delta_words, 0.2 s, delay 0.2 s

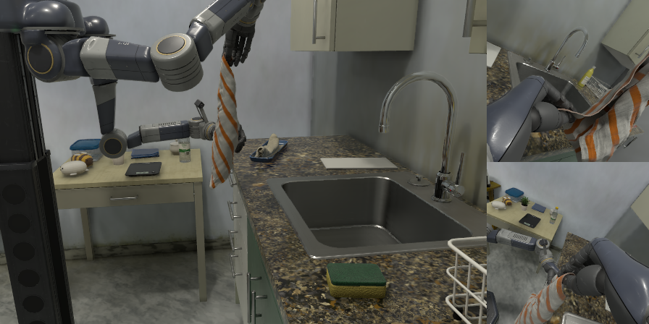R -47 31 1176, -28 95 15, -4 -17 98, 0, tips 14 47 123, 23 51 126, 2 48 126, -13 47 122, -28 49 109. L -34 283 1243, 13 21 -97, -98 20 -8, 0, tips 13 -46 125, 22 -51 126, 2 -53 127, -12 -47 121, -28 -49 109. Base. Camera 1334, 0 27 96, 100 1 0

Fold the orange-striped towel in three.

R left 2 down 21 near 30 tipnear 3 cw 16 tipright 1t506530483i495478490m503491495l500500500 L left 10 up 8 away 24 tipaway 16 ccw 2 tipright 7t507464481i497522489m502514493l500500500 B500500500
